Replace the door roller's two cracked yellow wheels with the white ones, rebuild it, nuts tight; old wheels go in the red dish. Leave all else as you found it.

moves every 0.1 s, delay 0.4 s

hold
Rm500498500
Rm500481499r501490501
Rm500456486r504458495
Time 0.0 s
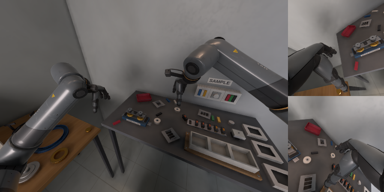C533 R541569352500600499518501598096t517487622i529606624m506607625r482607621e606552279 L441580355499600500482500402096t517513622i529394623m506393625r482393621e390591280

Ri500499500m500445464r505437468
Rm500460458r503450449
Rm500483470r501478455
hold
Rm500499494r500500492
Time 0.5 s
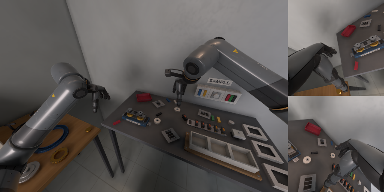C533 R541569352500600499518501598079t517487622i529605624m506561609r486562613e606552279 L441580355499600500482500402096t517513622i529394623m506393625r482393621e390591280

Rm500500495
Lm500502500
Lm500519499r501511502
Lm500544486r504542495
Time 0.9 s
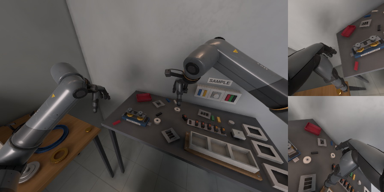C533 R541569352500600499518501598071t517487622i529605624m506544579r487540569e606552279 L441580355499600500482500402096t517513622i529394623m506393625r482393621e390591280

Li500501500m500554464r505563468
Lm500540458r503550450
Lm500517470r501522458
hold
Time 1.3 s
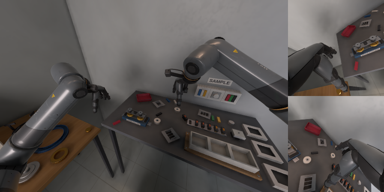C533 R541569352500600499518501598071t517487622i529605624m506544575r487540567e606552279 L441580355499600500482500402091t517513622i529394623m506417622r484411623e390591280

Lm500502494r500501493
Lm500501496r500500495
R500498500 L500498500m500500497r500499496
R500492500e500492500 L500492500e500492500
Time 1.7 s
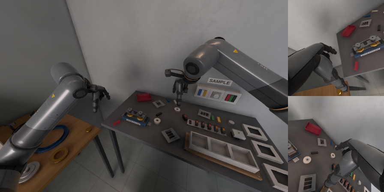C533 R541569352500600499518501598071t517487622i529605624m506544575r487540567e606552279 L441580355499600500482500402071t517513622i529395624m506455580r487460574e390591280

R500484500e500484500 L500484500e500484499
R500478499e500478500 L500478499e500478500
R500474499e499477500 L500474499e500477502
R500474500e499477501 L500474500e500477503
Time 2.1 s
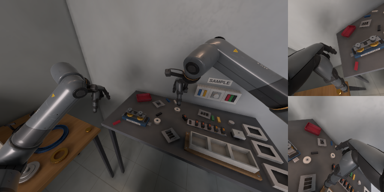C533 R541569352500600499518501598071t517487622i529605624m506544575r487540567e606552279 L441580355499600500482500402071t517513622i529395624m506456576r487460567e390591280

R500478500e500479500 L500478500e500479501
R500481500e500480500 L500481500e500480499
R500480500e500480500 L500480500e500480499
R500478500e500479500 L500478500e500479500
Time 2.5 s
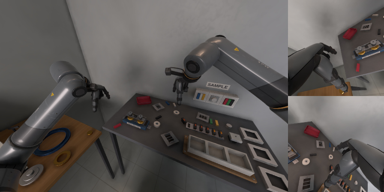C533 R541567352500600500518500598071t517487622i529605624m506544575r487540567e605553279 L441578355499600500482500402071t517513622i529395624m506456575r487460567e390592281

R500479500e500479500 L500479500e500479500
R500480500e500479500 L500480500e500479499
R500484500e501481499 L500484500e500481497
R500490499e501487499 L500490499e500487497
